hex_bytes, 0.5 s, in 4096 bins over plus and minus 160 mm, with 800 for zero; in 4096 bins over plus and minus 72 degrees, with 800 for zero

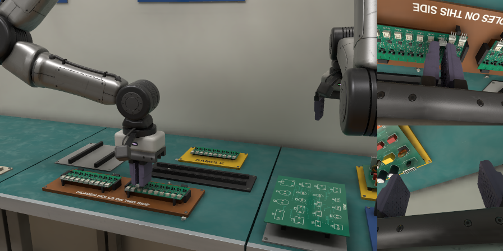R 364 234 868, 8 99 11, -83 0 56, 94. L -101 341 752, 0 100 0, -93 0 37, 7. Base. Camera 1186, 0 28 96, 100 0 0

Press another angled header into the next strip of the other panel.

8008008008008008000008177FC84D805805819F1C800800800
